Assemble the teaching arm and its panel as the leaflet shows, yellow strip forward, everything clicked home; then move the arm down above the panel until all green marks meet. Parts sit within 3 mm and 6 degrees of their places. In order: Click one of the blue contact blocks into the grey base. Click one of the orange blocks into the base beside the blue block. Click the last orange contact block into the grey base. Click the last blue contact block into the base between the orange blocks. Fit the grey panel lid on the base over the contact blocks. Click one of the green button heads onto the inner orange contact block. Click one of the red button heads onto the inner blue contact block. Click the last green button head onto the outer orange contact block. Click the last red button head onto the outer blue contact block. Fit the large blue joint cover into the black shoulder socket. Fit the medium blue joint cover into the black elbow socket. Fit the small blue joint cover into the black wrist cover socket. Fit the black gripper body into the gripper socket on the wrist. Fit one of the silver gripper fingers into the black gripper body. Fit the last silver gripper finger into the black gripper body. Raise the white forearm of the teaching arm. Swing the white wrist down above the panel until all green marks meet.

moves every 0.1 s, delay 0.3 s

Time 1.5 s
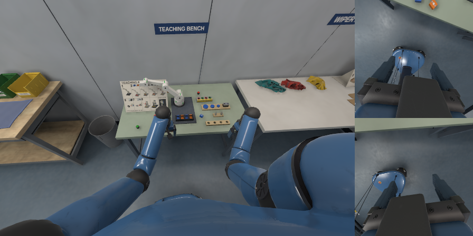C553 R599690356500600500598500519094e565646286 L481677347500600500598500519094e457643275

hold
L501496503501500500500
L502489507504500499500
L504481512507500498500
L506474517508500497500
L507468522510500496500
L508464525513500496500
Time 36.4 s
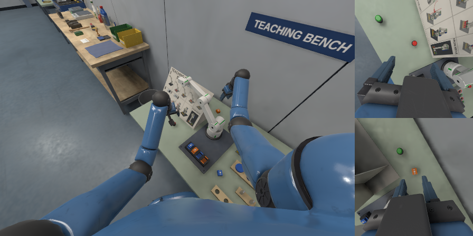C553 R583659415492597525595500531042e568616324 L487650366511594533597483516094e460637283

R500520500e500521500 L500520500e500520500
R500519500e500521500 L500519500e500520500
R500515500e500520500 L500515500e501519502
R500510500e500515500 L500510500e501514502
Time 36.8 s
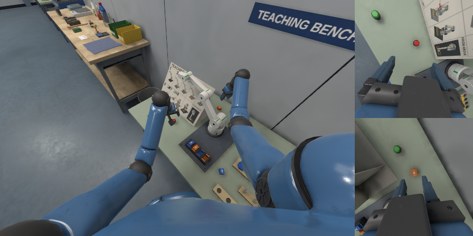C553 R583659415492597525595500531042e568616324 L487650366511594533597483516094e460637283

R500505500e500508500 L500505499e500507501
hold
hold
R499507500
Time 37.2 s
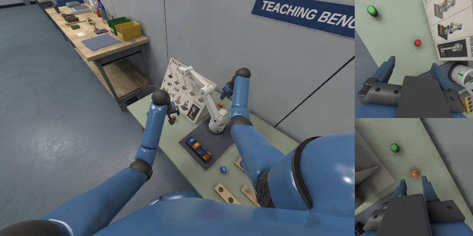C553 R583657415492597525595500531042e568616325 L487648366511594533597483516094e460637283

R498515501 L500501500
R498522501
R498524502
R498520502
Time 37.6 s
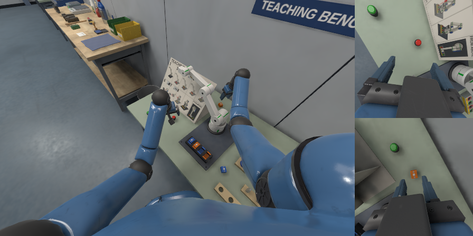C553 R583660415492597524595500531042e568616325 L487648366511594533597483516094e460637283

R499514501501500499500
R499508500
hold
hold
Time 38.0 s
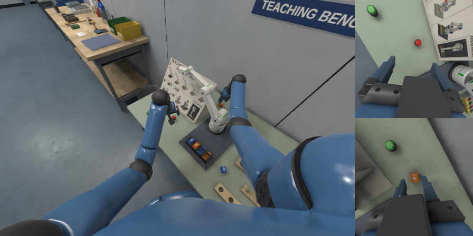C553 R582669416492597525595500531042e567617324 L487648366511594533597483516094e460637283

hold
R501507502500500501500
R500513504
R500514503
R499512502
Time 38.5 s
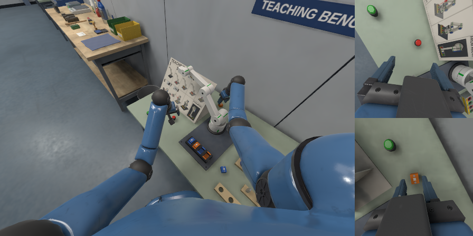C553 R582670416492597525595500531042e567617324 L487648366511594533597483516094e460637283

R499507501
hold
hold
R500500500500500500460
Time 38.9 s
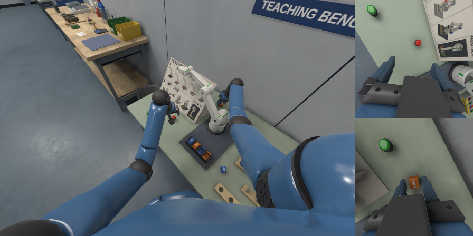C553 R582676418492597525595500531042e567615325 L487648366511594533597483516094e460637283

R500500500500500500460
R500500500500500500460
hold
R500499500500500500465
hold
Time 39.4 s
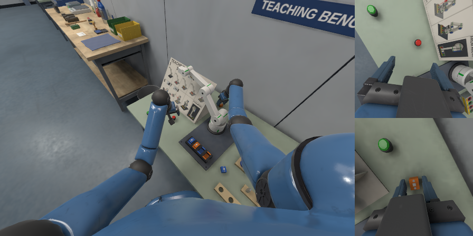C553 R582677418492597525595500531027e567615326 L487648366511594533597483516094e460637283

R500498500 L499499501
R500490500 L493496505500503501500
R500480500 L485493510500505503500
R499470501501501501500 L477489517500508505500
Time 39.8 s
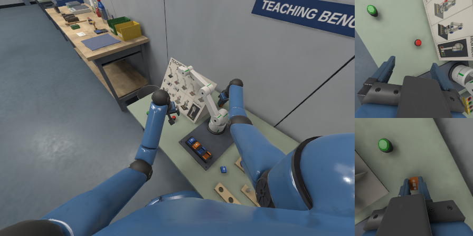C553 R582676418492597525595500531023e567615326 L486648367511594533597484516094e460637284

R497461502503502502500 L470485522500511506500
R495454504505504503500 L465482524500512507500
R493451505507505505500 L462480526501513508500
R490449504507505505500 L461479526501514508500
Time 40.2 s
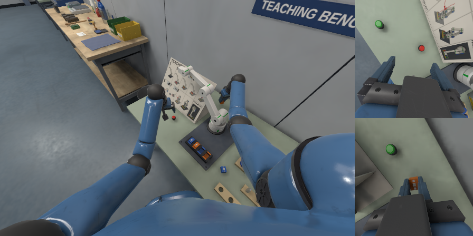C553 R581661419491595529596501528023e567616325 L475643375508595531600491502094e457632290

R488449503507504504500 L460478524500514507500
R484450501507504504500 L459477523500514507500
R481451499507504504500 L459477522501514508500
R477453496508505503500 L459477520501514508500
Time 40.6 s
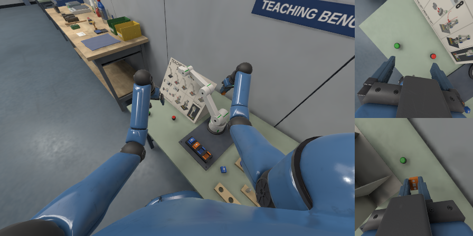C553 R577641420487591539597504522023e567616325 L460634385504595531598501483094e450623301

R474455494508505503500 L459475518501514508500
R471458491507504503500 L458474517501514508500
R469460489507504502500 L458475516501514507500
R466465487507504502500 L461477514501513507500
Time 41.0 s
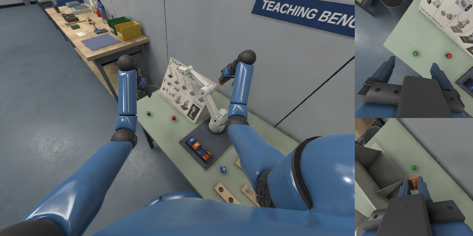C553 R567620419486585550599507515023e563616325 L441624395500595531591513461094e442612309

R462469484507504503500 L466479511501512506500
R459475481506504503500 L474483508501509505500
R457481479505504502500 L482488505501506504500
R456489479504504502500 L491493502
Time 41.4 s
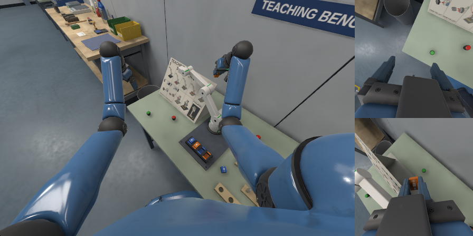C553 R552603413487579560599509510023e555618325 L424614401496595532580522444094e434601315

R456496478503504502500 L498498501500501500500
R457508478501504501500 L500500500
R459520480498505501500
R465531482495505501500
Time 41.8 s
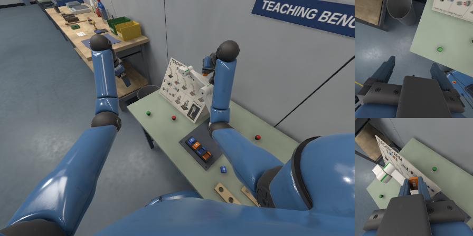C553 R532598403488574567599512504023e543622322 L419611403495594533575525439094e431597316

R472539484492504500500
R478545487490504499500
R483549489488505499500
R487551490487505499500
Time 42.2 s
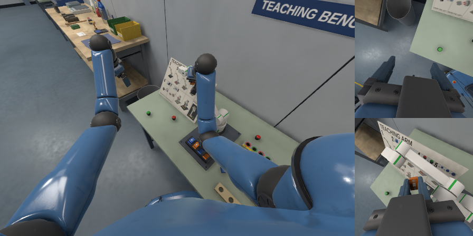C553 R517611395493578562599512496023e533630313 L419611402496594533575525439094e431598316

R489551491487505498500
R491551491487505498500
R493550491487504499500
R494546491487504499500
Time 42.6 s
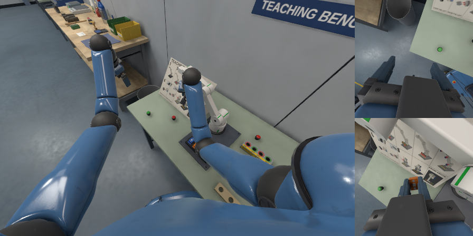C553 R510637390500590544599507485023e530634307 L419611402495594533575525439094e431598316

R495541492489504499500
R497532494492503499500
R498522496494502499500
R499510497
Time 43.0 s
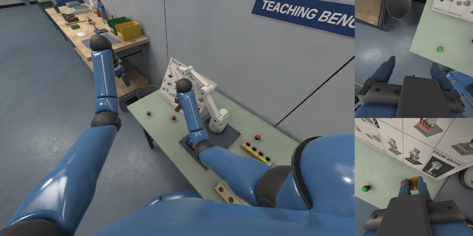C553 R507655387504596528598502478023e530636304 L419611402495594533575525439094e431598316

R500502499499500500500
hold
hold
hold
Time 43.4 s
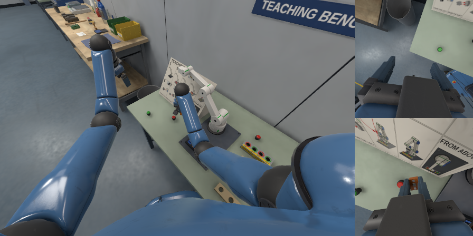C553 R507661386505597522597500477023e530636304 L419611402495594533575525439094e431598316

hold
hold
L501499499
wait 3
B497499498
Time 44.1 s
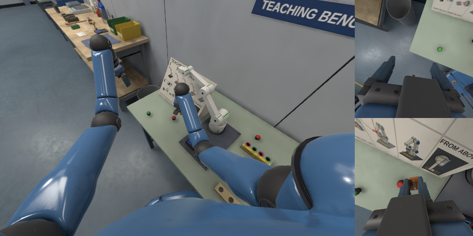C553 R507661386505597522597500477023e530636304 L419611402495594533575525439094e431598316

B489498492
B477497485
B466496477
R502496495 B456495471
B448494465
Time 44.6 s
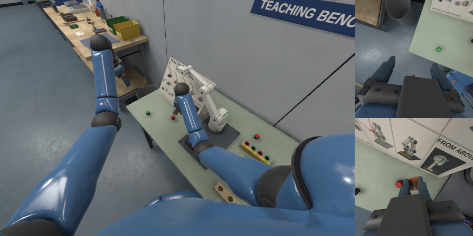C554 R507662385505597522597500477023e532636301 L419612402496595532575524439094e433597313

B442494461
B439494458
B438494457
B439494458
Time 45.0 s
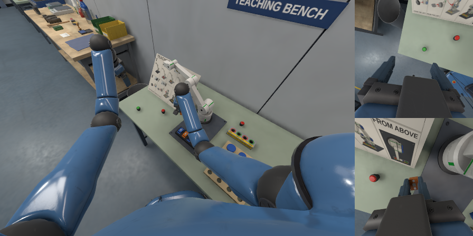C553 R507661385505597522597500477023e530636304 L419611402495594533575525439094e431598316

B442494460
B447495464
B454495469
B463496475
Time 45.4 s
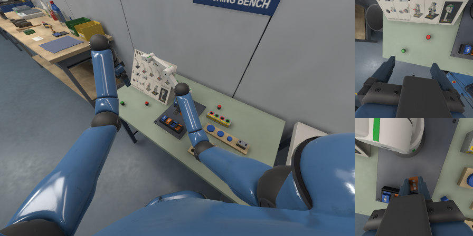C553 R507661386505597522597501477023e529636304 L419610402495594533575525439094e431598316

B475497482
B487498490
hold
hold
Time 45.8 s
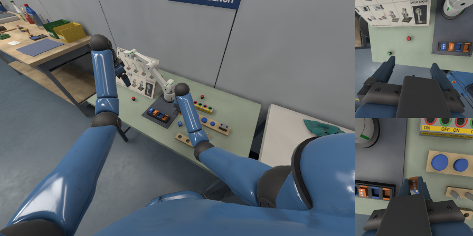C553 R506660386505597523597501477023e529636305 L419610403495594533575525439094e431598317

hold
hold
hold
hold
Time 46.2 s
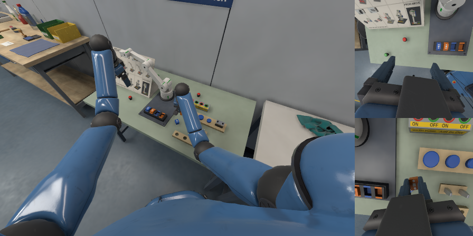C553 R507661385505597522597500477023e530636303 L419611402495594533575525439094e431598315

hold
hold
R491499501500502500500
R482497500500504500500
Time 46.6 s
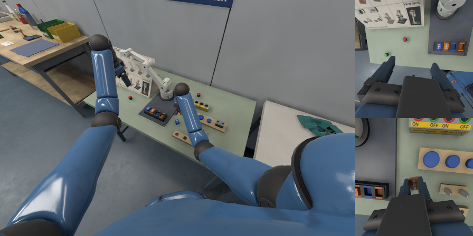C553 R507661386505597522597500477023e530636304 L419610402495594533575525439094e431598316

R473495500501505500500
R465494501501507500500
R458493501501508499500
R455493501501509499500
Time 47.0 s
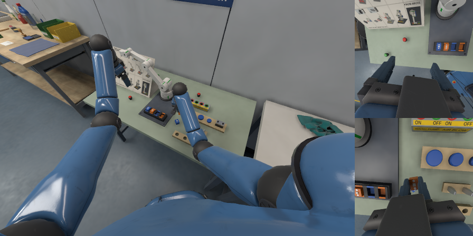C553 R501660386506597522596500473023e526634305 L419611402495594533575525439094e431598316

R457495500501509500500
R463496500501508500500
R473499500501506500500
R483501500501505500500
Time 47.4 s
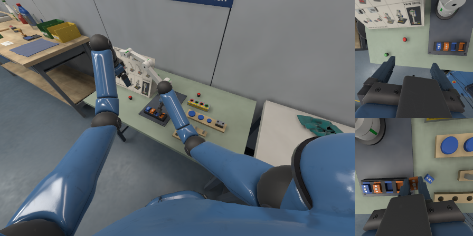C553 R483658386510597522592499460023e514626309 L419611402495594533575525439094e431598316

R492501499501503501500
hold
hold
hold
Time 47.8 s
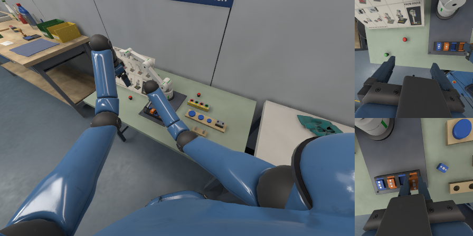C553 R472658386513597522588499452023e509622310 L419611402495594533575525439094e431598316

R500500500
R500501500
R500506500500500499500
R501512499501501499500
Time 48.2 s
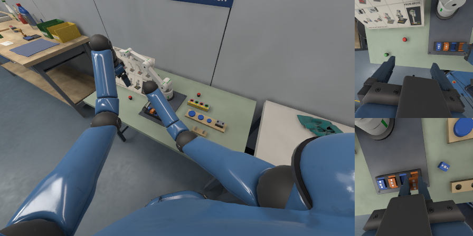C553 R472658386512597523588500452023e509622310 L419611402495594533575525439094e431598316

R501514499
R500515499501500500500
R500513500
R500510500
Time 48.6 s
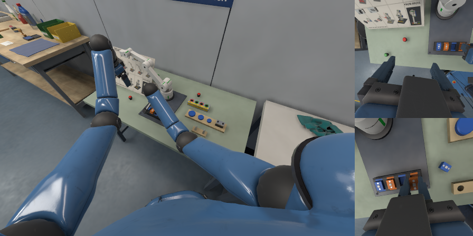C553 R472662386513596523587500451023e510623309 L419611402495594533575525439094e431598316

R500508499
R500508499
R500509500
R500508500
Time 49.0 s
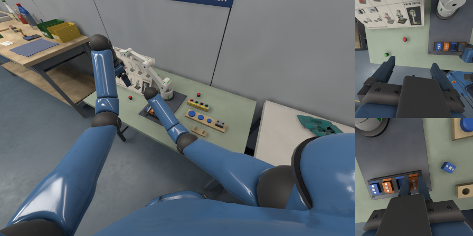C553 R472668386513596524587500451023e510624308 L419611402495594533575525439094e431598316

R500504500
hold
hold
R500502500500500499510
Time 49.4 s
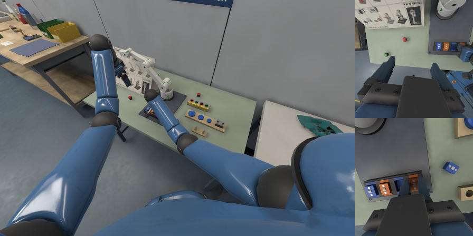C553 R472670386513596524587500451023e510625308 L419611402495594533575525439094e431598316

R500502500500500500508
R500503499500500500500
hold
hold
hold
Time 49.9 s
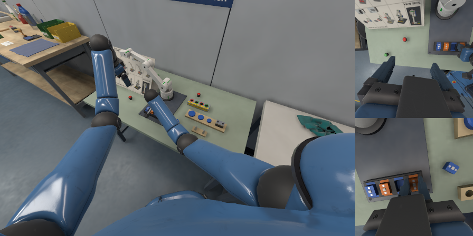C553 R472670386514596524587500451030e510625308 L419611402495594533575525439094e431598316

R499498499
R498489497
R497481496
R497480495
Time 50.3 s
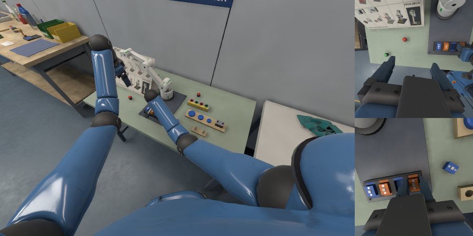C553 R472670386514596524587500451031e510625307 L419611402495594533575525439094e431598316

R501485497500498500500
R505491501499494500500
R511495505499490500500 L505503499499501500500
R516496507499487500500 L512508497498502500500
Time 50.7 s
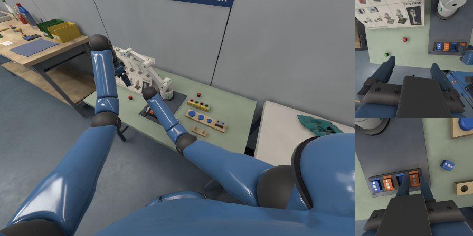C553 R471663384513596524588500452031e510625307 L419611402496594533575525439094e431598316

R521496509499485500500 L522515494498503500500
R524495511499483500500 L531522492497505501500
R527496512499483500500 L537526490495506501460
R528497512500483500500 L541528488494507500460
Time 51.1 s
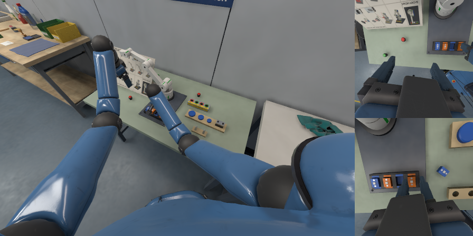C553 R477661387509596525594499467031e514627308 L423613401496595531574524437094e434600315

R528497512500483500500 L543530488494507500460
R528497512499483500500 L542530488495507500460
R529497512499482500500 L542530487495508500473
R530498512500482500500 L542530486495508501500
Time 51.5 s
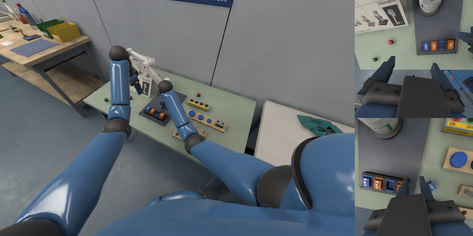C553 R488659392502597526600499494031e522629310 L440625397498597524567519428083e443608312

R530498512500483500500 L542530486495507501500
R530497511500483500500 L543530485495507500500
R530497511500482500500 L542530485495507500500
R531498511500482500500 L541530485495507500500
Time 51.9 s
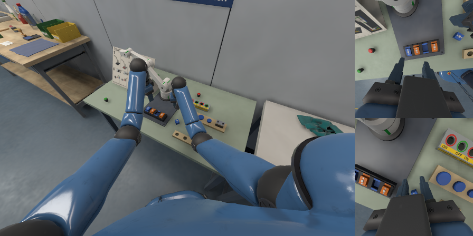C553 R502658397495597524598499521031e530629313 L459639391499599517558514420049e452614308

R531498511500483500500 L541530485495508500500
R530497510500483500500 L541530484495508500500
R530497510500483500500 L538530485496507500500
R531498509500483500500 L534529486496507500500
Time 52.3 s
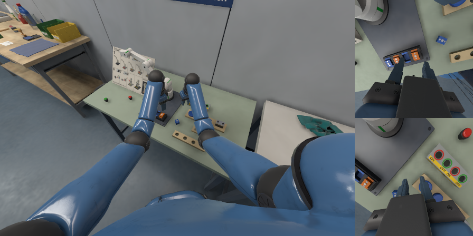C553 R515657403489597522588500547031e538627317 L477653384500600509549507413049e461617304

R531497509500482500500 L527525488496506500500
R531497509500482500500 L518519492498505500500
R529497508501483500500 L510512495499503500500
R527497507501485500500
